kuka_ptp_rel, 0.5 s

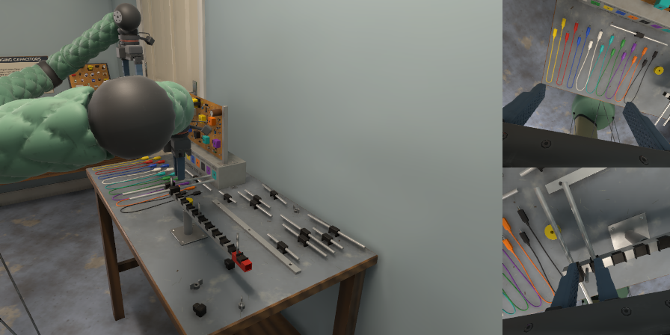R joints 105 12 -101 104 -78 78 -107, 647 177 149, 0 2 -100, 27 -96 -2, 23. L joints 129 88 -97 123 109 -116 67, 491 534 369, 0 0 -100, 47 -88 0, 110. Torso joints 552. Camera 674 -834 577, 17 91 -38, 98 -17 3

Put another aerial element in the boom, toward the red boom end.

R: PTP_REL {A1 -0.26, A2 -9.02, A3 -1.31, A4 -9.53, A5 -0.22, A6 -5.17, A7 31.20}
R: GRIP(19.8)
L: PTP_REL {A1 0.03, A2 -0.12, A3 0.03, A4 0.04, A5 0.08, A6 -0.03, A7 0.16}
